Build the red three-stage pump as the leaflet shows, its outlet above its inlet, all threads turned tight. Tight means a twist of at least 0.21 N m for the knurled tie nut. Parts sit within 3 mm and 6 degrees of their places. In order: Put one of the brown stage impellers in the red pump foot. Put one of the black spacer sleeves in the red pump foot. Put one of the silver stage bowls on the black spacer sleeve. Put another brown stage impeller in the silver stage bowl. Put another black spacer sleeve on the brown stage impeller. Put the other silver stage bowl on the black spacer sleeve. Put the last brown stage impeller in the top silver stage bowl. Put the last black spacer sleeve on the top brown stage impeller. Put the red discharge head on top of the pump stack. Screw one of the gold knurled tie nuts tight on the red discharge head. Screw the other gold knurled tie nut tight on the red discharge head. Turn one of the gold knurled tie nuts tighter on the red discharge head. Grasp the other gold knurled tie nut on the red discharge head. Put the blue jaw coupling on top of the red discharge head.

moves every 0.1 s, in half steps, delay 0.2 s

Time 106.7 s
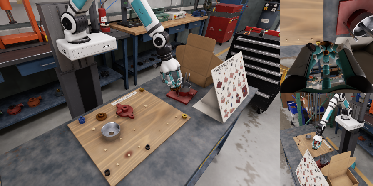C536 R552609428537592484592461490015t500482647i516495646m509512647r491511647l484495646e461482467

R557466579513494528500
R554470576511494530500
R551476570509494529500
R537490553505496523500
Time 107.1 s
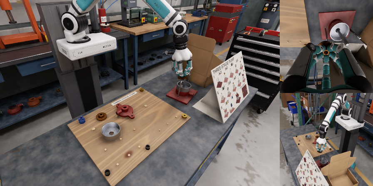C536 R566602446519598494598481492015t500482647i516494646m509512647r491511647l484495646e469488473

R522500534504498516500
R507502515
R499498504
R496496501
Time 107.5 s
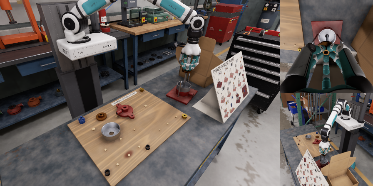C536 R575600458500600499600500495015t500482647i516494646m509511647r491511647l484495646e480501476

hold
hold
hold
hold
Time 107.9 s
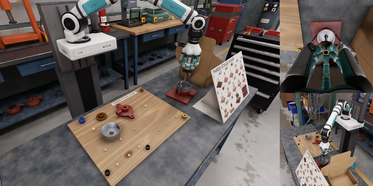C536 R575600459500600500600500495015t500482647i516494646m509511647r491511647l484495646e480502476

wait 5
R496504499
R496512499502498502500t500515492i482506490r510485489l516505491
R498516498
R498514498500500500500
R496512501
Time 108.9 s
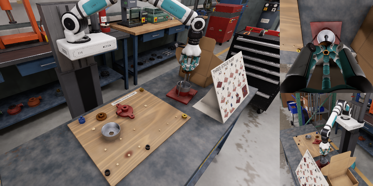C536 R575602459500600500600500496015t500482647i516494646m509512647r491511647l484495646e481503476

R496510501
hold
hold
hold
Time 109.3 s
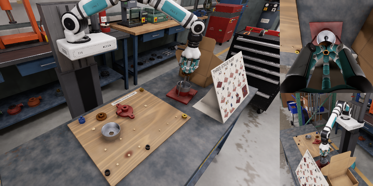C536 R575606459500600500600500496015t500482647i516494647m509512647r491511647l484495646e482505476

R496498501
hold
R496508501
R498528500
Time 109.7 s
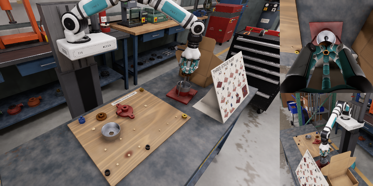C536 R575606459500600500600500496015t500482647i516494647m509512647r491511647l484495646e482505476

R498546500
R498556498
R496558499
R496558501
